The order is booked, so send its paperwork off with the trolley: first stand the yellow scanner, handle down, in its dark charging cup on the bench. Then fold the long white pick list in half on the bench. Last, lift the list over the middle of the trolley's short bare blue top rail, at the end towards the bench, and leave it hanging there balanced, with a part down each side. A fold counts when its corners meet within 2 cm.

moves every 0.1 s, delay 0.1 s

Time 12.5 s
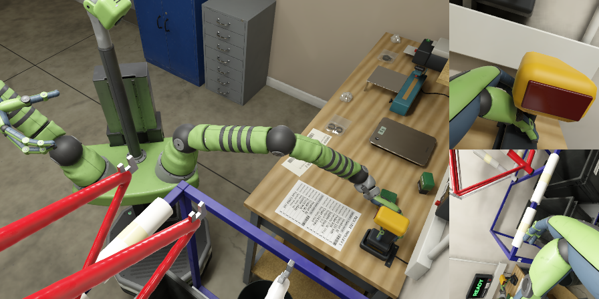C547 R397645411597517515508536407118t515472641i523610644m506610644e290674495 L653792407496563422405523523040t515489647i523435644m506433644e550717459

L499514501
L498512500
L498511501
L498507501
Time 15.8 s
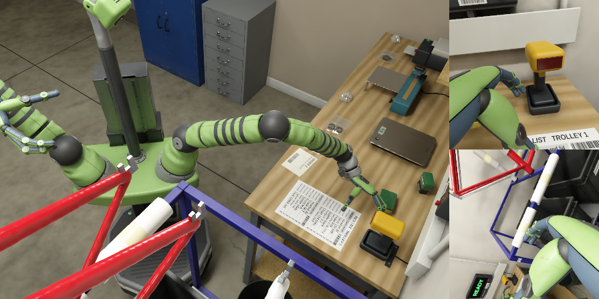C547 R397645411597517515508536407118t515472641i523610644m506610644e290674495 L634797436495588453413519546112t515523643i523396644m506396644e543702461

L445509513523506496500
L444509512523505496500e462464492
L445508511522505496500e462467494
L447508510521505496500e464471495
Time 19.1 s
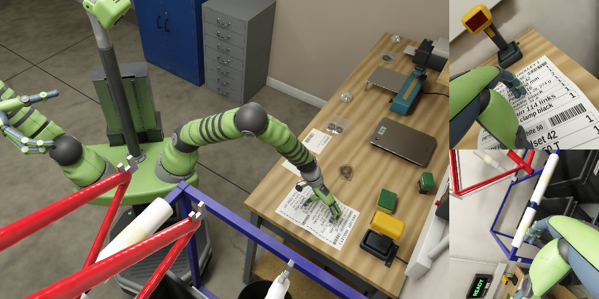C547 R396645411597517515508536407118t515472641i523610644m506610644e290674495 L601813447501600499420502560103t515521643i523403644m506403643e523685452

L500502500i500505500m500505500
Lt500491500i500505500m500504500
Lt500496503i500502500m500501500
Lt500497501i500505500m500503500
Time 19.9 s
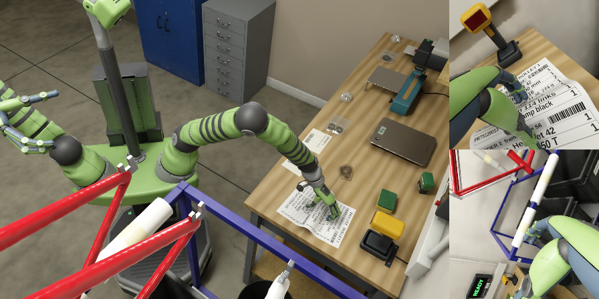C547 R396645411597517515508536407118t515472641i523610644m506610644e290674495 L601812447500600500420500560081t515510645i523415644m506414644e523685452

L499503501500500500500
Lt501495499i500502500m500502500
hold
hold
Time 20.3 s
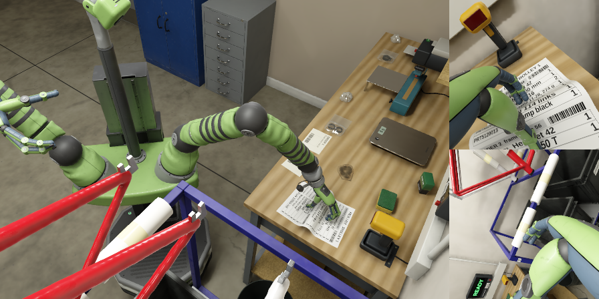C547 R396645411597517515508536407118t515472641i523610644m506610644e290674495 L601812447500600501420499560077t515509644i523418644m506417644e523685452

L499502501i500502500m500501500
Lt500497500i500501500
Lt500498500
Lt500499500
Lm500501500
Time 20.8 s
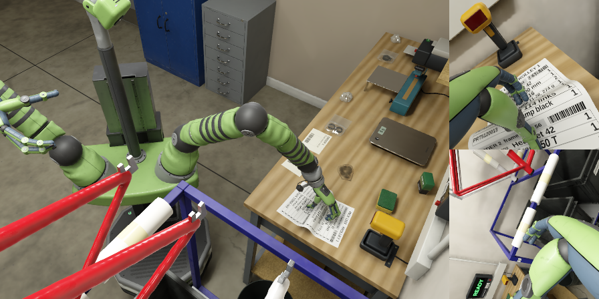C547 R396645411597517515508536407118t515472641i523610644m506610644e290674495 L601812447500600500420500560075t515508644i523418643m506418643e523685452

Lt500498500i500501500
Lt500495502i500503500m500503500
L499500501501501501500t500492503i500505500m500504500
Lt500491503i500506500m500504500
L500500500
hold
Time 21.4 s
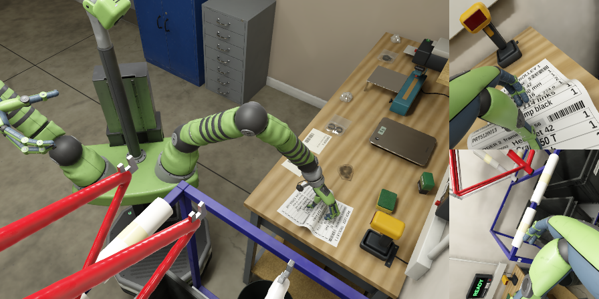C547 R396645411597517515508536407118t515472641i523610644m506610644e290674495 L601812447499600501421499561067t515504645i523422643m506421643e523685452

L500500500500500500500t500494501
L500500500i500501500m500501500
Lt500493501i500504499m500504499
L500500500500500500500t500493501i500505499m500505499
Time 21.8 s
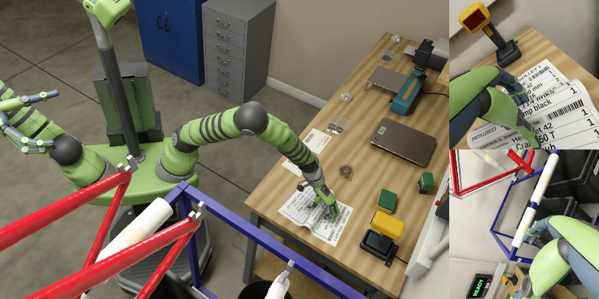C547 R396645411597517515508536407118t515472641i523610644m506610644e290674495 L601812447499600501421498561061t515500646i523424643m506423643e523685452

Lt501493501i500505499
L500499500500500501500t501493501i500504500m500504500
Lt501493501i500504500m500504500
L500498500t500493501i500504500m500504500
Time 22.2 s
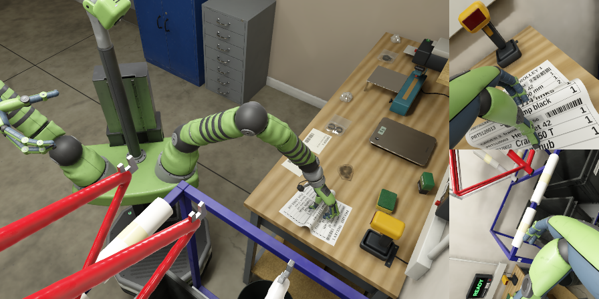C547 R396645411597517515508536407118t515472641i523610644m506610644e290674495 L601812447498600502421498561052t515495646i523430642m506428643e523685452

L500497501t500493501i500505500m500504500
L499496501t500494501i499505500m500504500
L499495501t500494500i499505499m500505500
L499494500t500495500i500504499m500505500
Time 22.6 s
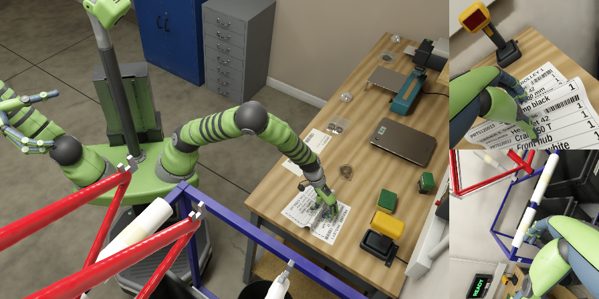C547 R397645411597517515508536407118t515472641i523610644m506610644e290674495 L601811447498600502421497561039t515488647i523435643m506433643e523684453

L500494500t500495500i500504500m500504500
L500494501t500495500i500505500m500504500
L500493501t500495500i500505500m500504500
L499493501t500495500i500505500m500505500
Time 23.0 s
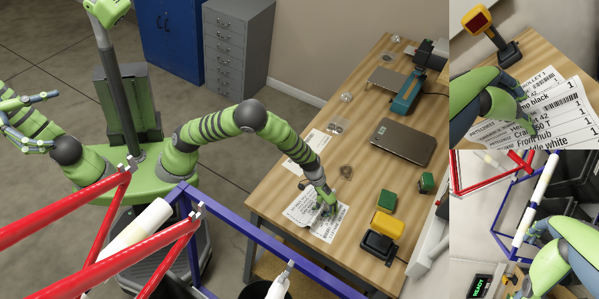C547 R397645411597517515508536407118t515472641i523610644m506610644e290674495 L601810447498600502421497561028t515482647i522440642m506438643e522683454

L499492500t500495500i500504500m500505500
L499492500t500495500i500505500m500505500
L499492500t500495500i500505499m500505500
L499492501t500495500i500505500m500504500
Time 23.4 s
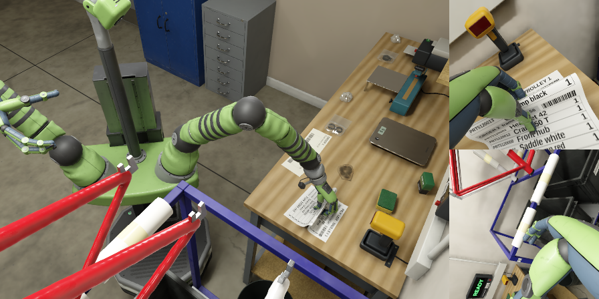C547 R397645411597517515508536407118t515472641i523610644m506610644e290674495 L601807447498600502421497561016t515476647i522446642m506444643e521681455

L500491501t500495500i500504500m500504500
L500491501t500495500i500504500m500504500
L500491501t500495499i499504499m500504499
L499491500m500504500
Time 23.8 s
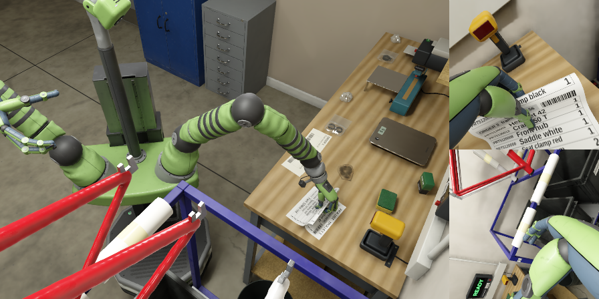C547 R396645411597517515508536407118t515472641i523610644m506610644e290674495 L601804447498600502421497561003t515470647i523452642m506450643e520679457

L499490500t500499499i500502500
Li500502501m500503501
hold
Lt500499500m500502500
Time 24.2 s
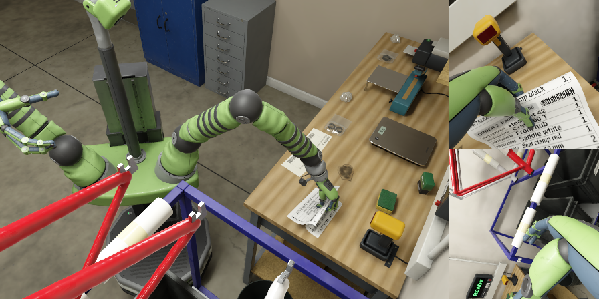C547 R396645411597517515508536407118t515472641i523610644m506610644e290674495 L601802447498600501421497561001t515470646i522453642m506453643e519678459

L500499501i500502500m500502500
hold
Lt500500501
hold
L499497501501500501500t500499500i500501500
L499487501502501501500
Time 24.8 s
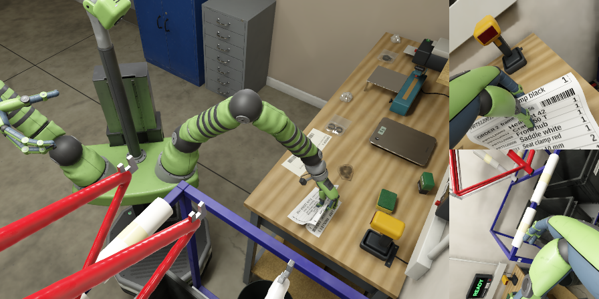C547 R396645411597517515508536407118t515472641i523610644m506610644e290674495 L601802447498600502421497561001t515471647i522455643m506455644e519678459

L499478502503502503500t500499499
L498476503507506506500
L497482506512509509500e491507475
L497489507515511512500e495517462
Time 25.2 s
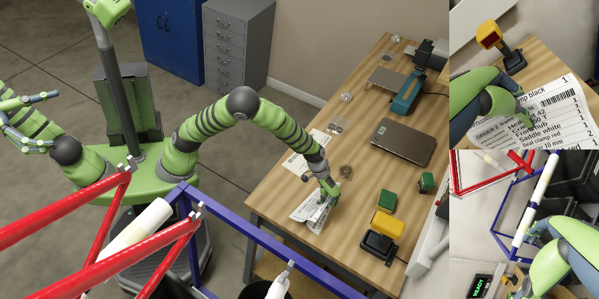C547 R396645411597517515508536407118t515472641i523610644m506610644e290674495 L601796447495600505422493563001t515471646i523455644m506455644e516675460

L497492508517512513500
L497493508517512513500
L496493509517512513500
L495494508516512513500
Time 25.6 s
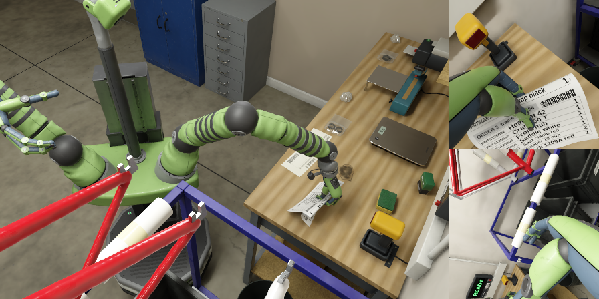C547 R397645410597517515508536407118t515472641i523610644m506610644e290674495 L599793451483595526434470569001t515470646i523455644m506455644e515682447

L496494509516512513500
L496494508516512513500
L496495508517512513500e508527478
L495496507517512513500e508528479
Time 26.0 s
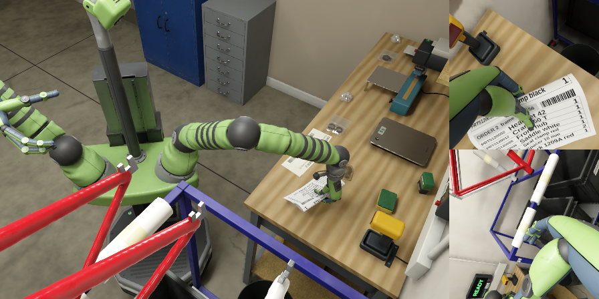C547 R396645411597517515508536407118t515472641i523610644m506610644e290674495 L598790455475585547451447569001t515470646i523455644m506455644e517690439

L496500505517511513500e509530480
L500508498516510512500e512535480
L503518491514508510500e514540480
L507528482509505506500e514541482
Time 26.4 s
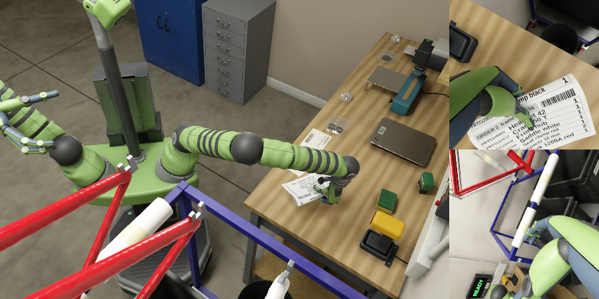C547 R396645410597517515508536407118t515472641i523610644m506610644e290674495 L596789457470569566469428562001t515470646i523455644m506455644e520700432

L509532478
L510532476498500499500
L509529477493500497500
L508524481488500495500
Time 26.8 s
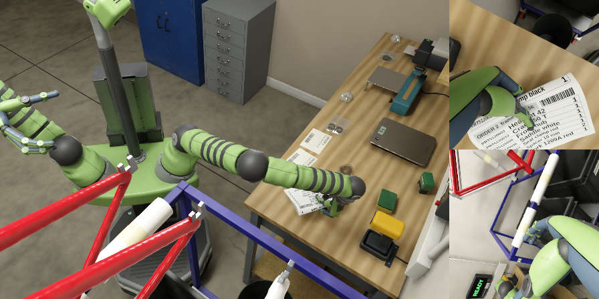C547 R397645410597517515508536407118t515472641i523610644m506610644e290674495 L599799451470562573476421557000t515470646i523455644m506455644e525713427

L506519485486500494500
L504513490487500494500
L502509494490500495500
L501504497494500497500
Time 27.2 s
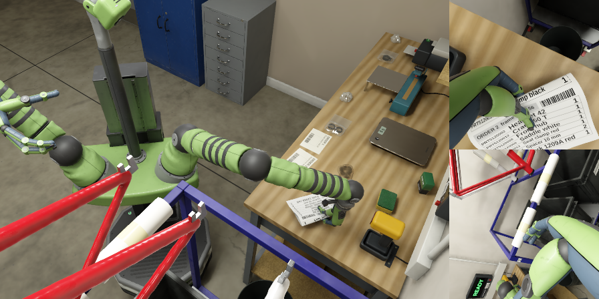C547 R397645411597517515508536407118t515472641i523610644m506610644e290674495 L602808444474573563472432567000t515470646i523455644m506455644e527712429

hold
hold
hold
L499499501
hold
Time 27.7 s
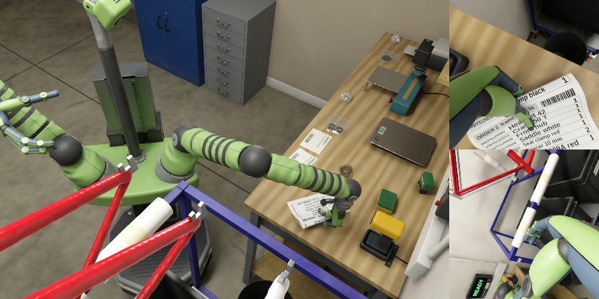C547 R397645410597517515508536407118t515472641i523610644m506610644e290674495 L602809443476577559470436571000t515470646i523455644m506455644e527710430

L499499501499500500500
L499500501
hold
hold
hold
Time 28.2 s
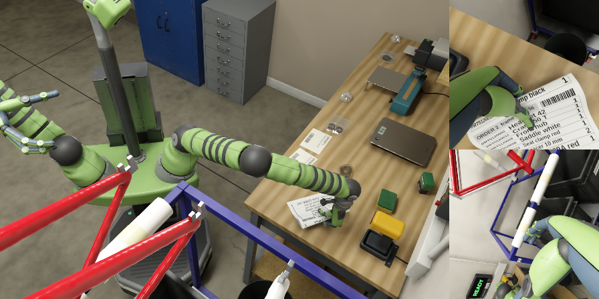C547 R397645410597517515508536407118t515472641i523610644m506610644e290674495 L602810443475577559470437571000t515470646i523455644m506455644e527710431

L498498504493500497500t500501500i501500500e497487506
L497497507486500494500t500512500i502487502m501487502
L496496509480500491500t500529499i502470502m501466502
L496497510479500491500t500537497i501463501m500462501
L496498509479500491500t500530496i499467498m499465498
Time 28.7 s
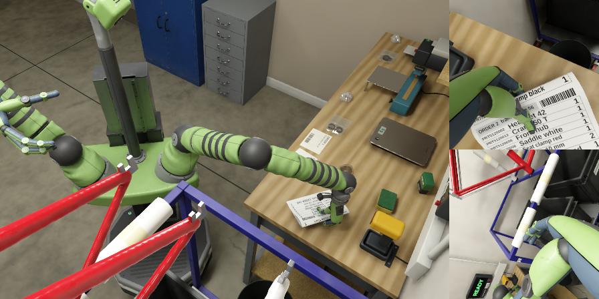C547 R396645411597517515508536407118t515472641i523610644m506610644e290674495 L602810444481587545466451580037t515488646i525437645m507436645e526699439

L495502509479500491500i500472498m499472498
L495504508479500491500i498474498m499477498e507474544
L495506508480500492500i499478498m500483499
L496506508480500492500i499483498
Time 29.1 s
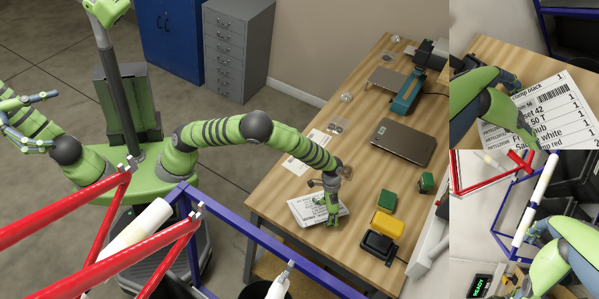C547 R396645411597517515508536407118t515472641i523610644m506610644e290674495 L601809446490596524463474589086t515511643i523411643m506407642e528690451

L496506508481500492500
L498503506486500494500i500499500m500500501
L499500502i501509502m500507501
L501499498t500498500m500502502
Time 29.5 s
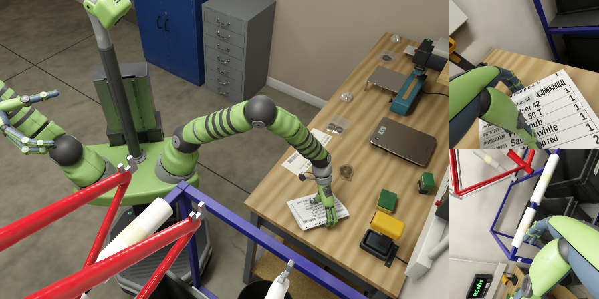C547 R397645411597517515508536407118t515472641i523610644m506610644e290674495 L601812447499600502461498592100t515511645i522395641m506397642e531686463

L501499497t500483503i500517502m500506501
L501499497t501467506i499523500m500510500
L500499497t501462504i498524499m500513499
L500501497t501472501m500511499
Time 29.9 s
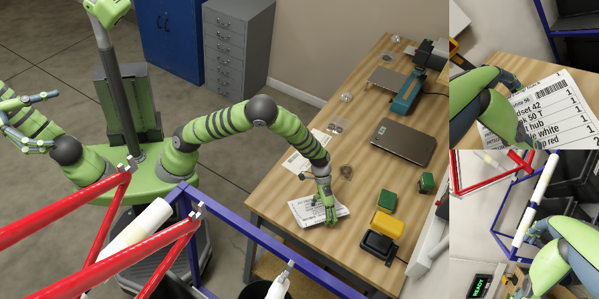C547 R397645411597517515508536407118t515472641i523610644m506610644e290674495 L601811446500600501461499592074t515499648i523414644m506405644e532686464

L501502496t501488499i500504499
L501503496499500499500t501502498i501496500m500502500
L501502496t500511498i501492501m500498501
L501501497t500502499i501503500m500508500
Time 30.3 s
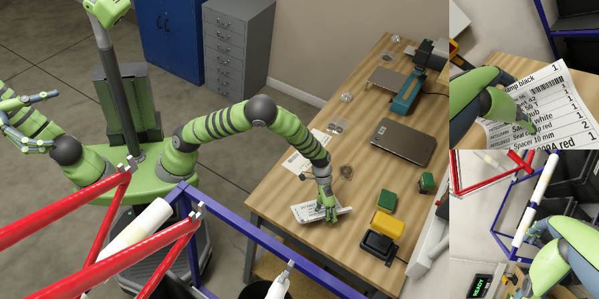C547 R396645411597517515508536407118t515472641i523610644m506610644e290674495 L602811445500600501461499592043t515479649i522427642m506416643e532686463

L501501498t500502499i500504500m500508500
L501501498t500501499i500503500m500506500
L500500497i500500501m501503500
L500500498
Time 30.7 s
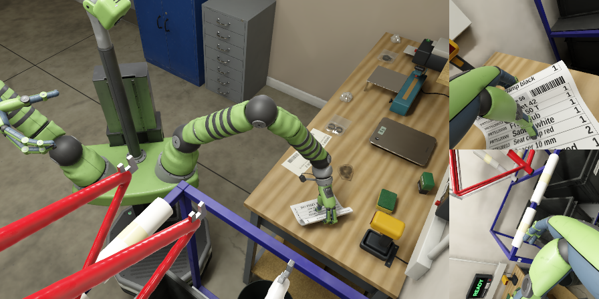C547 R396645411597517515508536407118t515472641i523610644m506610644e290674495 L602812444500600500461500592045t515485647i522428643m506422643e532687463

L500499499t500501499
L500496500
L500491499
L501481497t500499500i500501500m500501500
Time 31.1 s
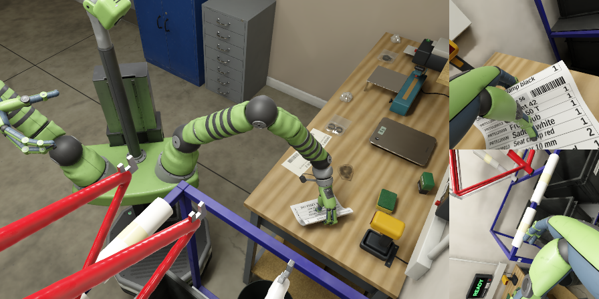C547 R397645411597517515508536407118t515472641i523610644m506610644e290674495 L602811443500600500461500592046t515486646i523427644m507424643e532687463

L501471496
L502463495
L501461496i500501500m500501500
L501471497
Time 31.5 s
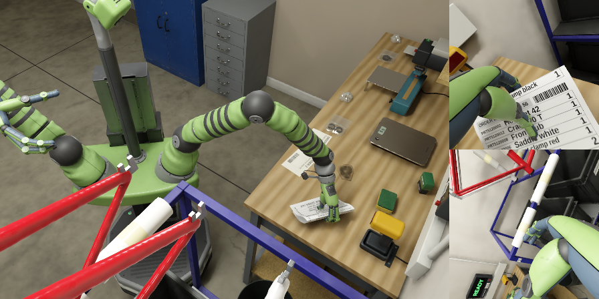C547 R397645411597517515508536407118t515472641i523610644m506610644e290674495 L603803442501600500461500592044t515485646i523428644m506425643e528682465

hold
Lt500506499i500499500m500502500
Lt500511499i500493500m500497500
Lt500516498i500488500m500491500
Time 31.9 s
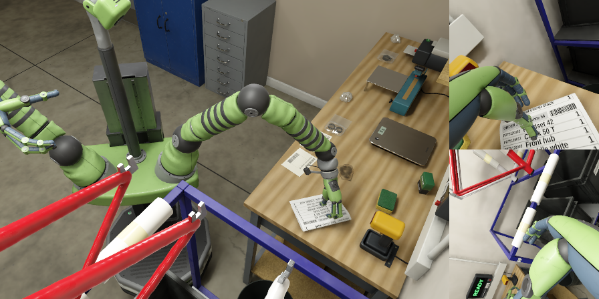C547 R396645411597517515508536407118t515472641i523610644m506610644e290674495 L603796441501600500461500592043t515486646i523429644m506426643e525679467

Lt500519497i500484500m500485500
Lt500517497i500485500m500484500
hold
hold
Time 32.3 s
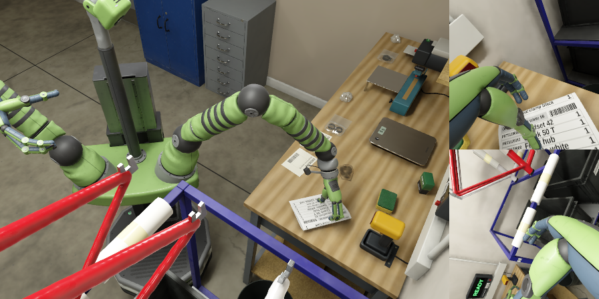C547 R397645411597517515508536407118t515472641i523610644m506610644e290674495 L603796441500600500461500592079t515506644i523412644m507412643e525679467

hold
hold
L499501501502502501500
L500504501506504502500
L500509502510507504500
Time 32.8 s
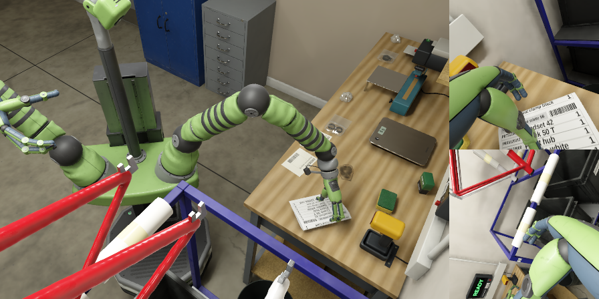C547 R397645411597517515508536407118t515472641i523610644m506610644e290674495 L603796441500600500462500592089t515511643i523408644m507407643e525679467

L501512502513508505500
L501514503513509505500e506518472
L501513502512508504500
L500513502509506503500
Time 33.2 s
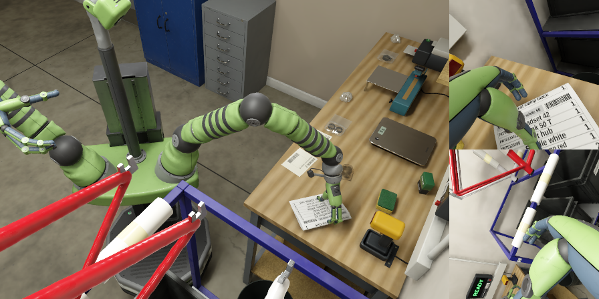C547 R397645411597517515508536407118t515472641i523610644m506610644e290674495 L604800442496599514470485594089t515511643i523408644m507407643e527684460

L499513500
L500512500
L500510498
L500508497
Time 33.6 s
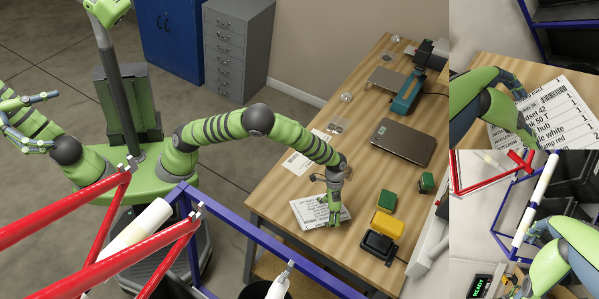C547 R397645411597517515508536407118t515472641i523610644m506610644e290674495 L604805443494597522476477594089t515511643i523408644m507407643e529688455

L500507497
L500505498
L500501500
L499496502
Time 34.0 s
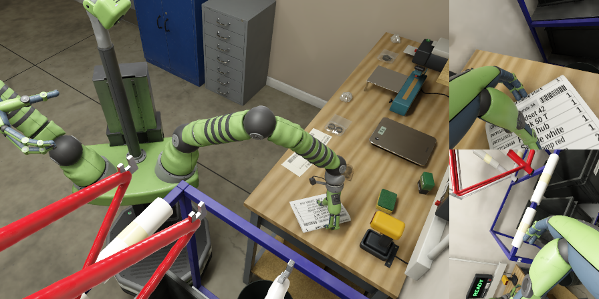C547 R397645411597517515508536407118t515472641i523610644m506610644e290674495 L604808442494597522476477594089t515511643i523408644m507407643e530690454

L499490503
L498484504
L498480504
L498479504
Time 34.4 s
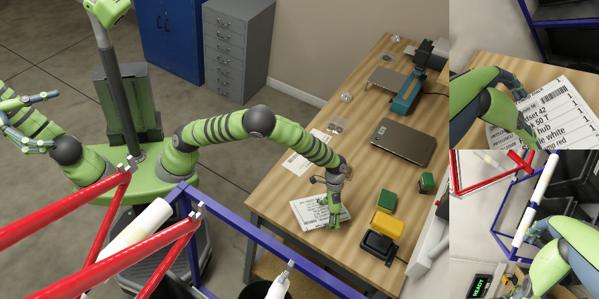C547 R397645411597517515508536407118t515472641i523610644m506610644e290674495 L604806442494597522476477594089t515511643i523408644m507407643e529689454

L498480503
L499486502
L499493502501500500500
hold
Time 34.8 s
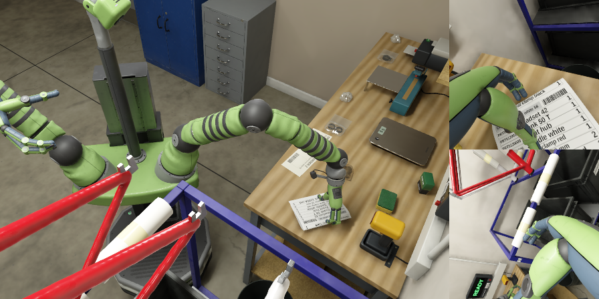C547 R397645411597517515508536407118t515472641i523610644m506610644e290674495 L603799443494597522476477594089t515511643i523408644m507407643e527685457

hold
hold
L496497499501504499500t500497500i500503500m500503500e497499497
L492496498502509498500t500491502i500508500m500508501e494497498
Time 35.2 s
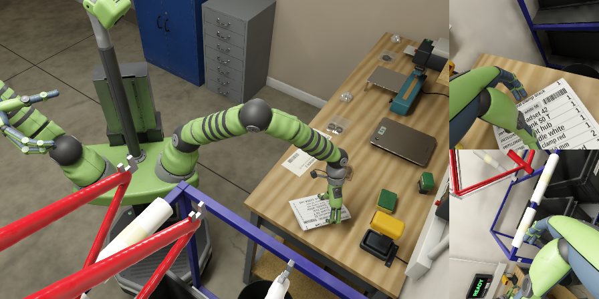C547 R397645411597517515508536407118t515472641i523610644m506610644e290674495 L603799443494597523476476594089t515511643i523408644m507407643e527685457

L486494496503515497500t500488502i500512500m500512500e490493499
L483493495504519497500t500488502i500512500m500512500
L480493494505521497500t500488502i500512500m500512500
L479493494505522496500t500494501i500506500m500507500
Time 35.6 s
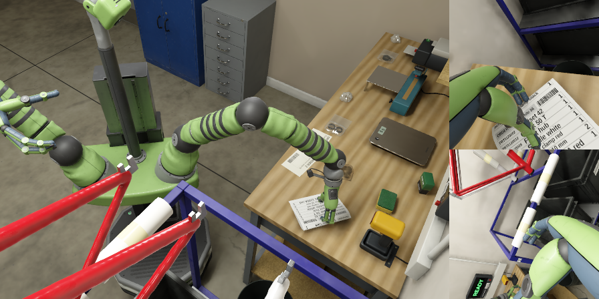C547 R397645411597517515508536407118t515472641i523610644m506610644e290674495 L599797442503596527495473596059t515496645i523423644m506421644e523682456

L479493494505522496500t500490502i500506499
L479492495505523496500t500499500i500502500m500502500
L479493494506523496500t500497501i500502500
L480494495506523496500t500484501i499511498m500507498
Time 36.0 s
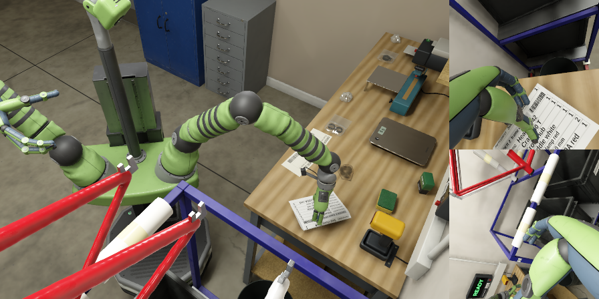C547 R397645411597517515508536407118t515472641i523610644m506610644e290674495 L593795440515594530517467593049t515490647i523427643m506426644e519678458

L481496495506522496500t500500499i500502500m500502500e486490500
L481497496505522497500t500494500i500505499m500503499e488491500
L482499496506523497500t500508499i501495501m500499501e488492500
L483500497506523496500e490493502
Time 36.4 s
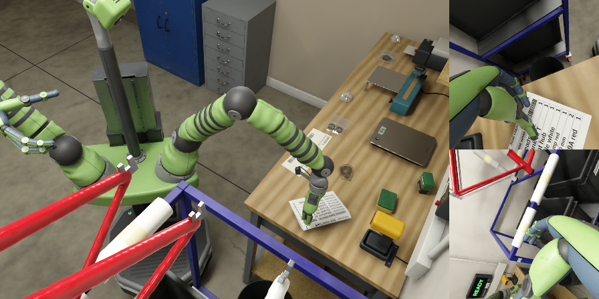C547 R396645411597517515508536407118t515472641i523610644m506610644e290674495 L587794438528591531539460583038t515485647i522433643m506430643e514674459

L484501497506523496500e490494502
L484502497505522496500e491494502
L485504498505522496500e492496501
L486505498505522496500
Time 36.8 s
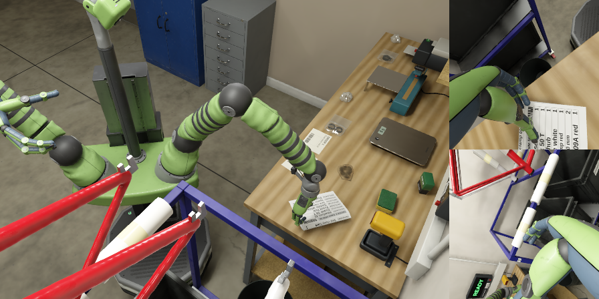C547 R396645411597517515508536407118t515472641i523610644m506610644e290674495 L582794437540587527558452566045t515489647i523429643m506429643e511672460

L487507499506523496500
L488508499506523496500
L489510499506523497500
L490510499505522497500
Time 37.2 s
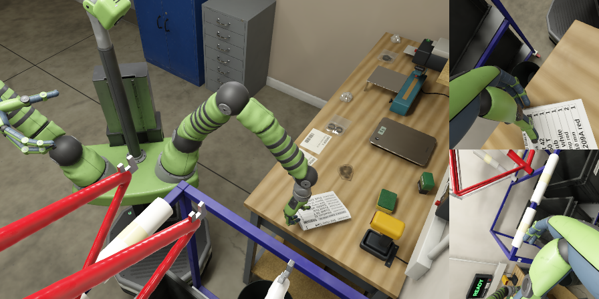C547 R396645411597517515508536407118t515472641i523610644m506610644e290674495 L579797436551583521571445545045t515489646i523429643m506429643e508671460

L489510499505522497500
L489510499505522496500
L489510499505522496500e494500493
L491509499505521496500
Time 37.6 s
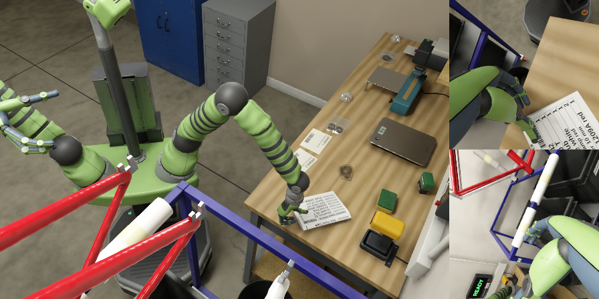C547 R396645411597517515508536407118t515472641i523610644m506610644e290674495 L576800435559580511577440521045t515489646i523429643m506429643e507671459

L493508500504517497500
L495505500503512498500
L497503501
hold
